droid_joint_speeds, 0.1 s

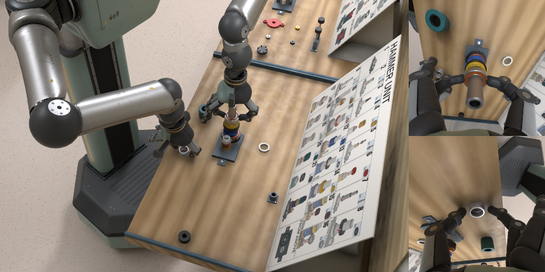R joints 89 34 -111 120 -60 -8 -18, 392 -78 820, -4 21 -98, -98 -18 1, 40, tips 0 -30 145, 23 102 129, 0 28 147, -23 103 129. L joints 108 17 -115 109 -66 10 30, 470 49 911, 1 -1 -100, 87 50 0, 35, tips 0 25 129, 23 -79 145, 0 -28 130, -23 -77 145. Torso joints 718. Camera 1014 -663 1945, -42 46 -78, 74 67 0

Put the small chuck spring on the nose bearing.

[0.00, 0.00, 0.00, 0.00, 0.00, 0.00, 0.00, 0.68, 0.000, 0.000, 0.000, 0.000, 0.000, 0.000, 0.000, 0.000, 0.000, 0.000, 0.000, 0.000, 0.00, 0.00, 0.00, 0.00, 0.00, 0.00, 0.00, 0.84, 0.000, 0.000, 0.000, 0.000, 0.000, 0.000, 0.000, 0.000, 0.000, 0.000, 0.000, 0.000, 0.000]
